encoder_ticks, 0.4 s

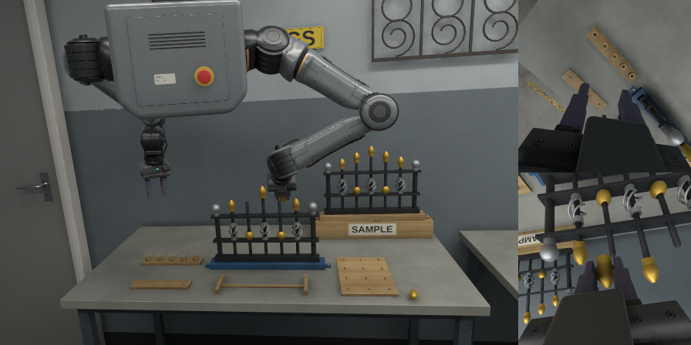R joints -37 55 -56 132 68 -32 -157, 209 -287 1060, 69 -13 -71, 18 98 0, 25. L joints 93 23 -135 122 -55 -29 -155, 343 162 1073, 19 7 -98, 37 -93 0, 44. Torso joints 696. Base. Camera -1088 -66 1468, 97 -11 -24, -12 -99 -6
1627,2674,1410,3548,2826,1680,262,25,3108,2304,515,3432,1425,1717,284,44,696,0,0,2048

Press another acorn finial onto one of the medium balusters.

1681,2747,1417,3519,2706,1743,329,0,3108,2305,514,3434,1425,1717,284,44,697,0,0,2048
